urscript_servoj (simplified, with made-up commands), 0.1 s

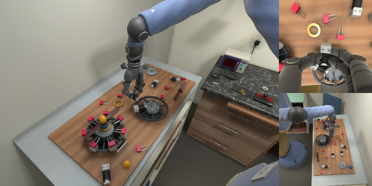R joints 122 29 -127 111 -61 19 -106, 726 -140 108, 0 1 -100, 8 -100 0, 18, tips 0 -21 175, 15 22 177, -15 18 177. Torso joints 637. Base. Camera 249 268 672, 54 -51 -66, -66 -75 4
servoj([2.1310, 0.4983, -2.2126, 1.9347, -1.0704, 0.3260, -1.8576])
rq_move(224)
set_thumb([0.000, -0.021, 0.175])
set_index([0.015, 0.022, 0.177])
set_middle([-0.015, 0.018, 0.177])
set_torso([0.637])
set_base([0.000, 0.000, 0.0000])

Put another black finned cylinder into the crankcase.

servoj([2.1274, 0.5645, -2.1839, 1.9933, -1.1174, 0.3010, -1.9877])
rq_move(248)
set_thumb([0.000, 0.005, 0.164])
set_index([0.015, 0.000, 0.169])
set_middle([-0.015, -0.002, 0.169])
set_base([0.000, 0.000, -0.0001])
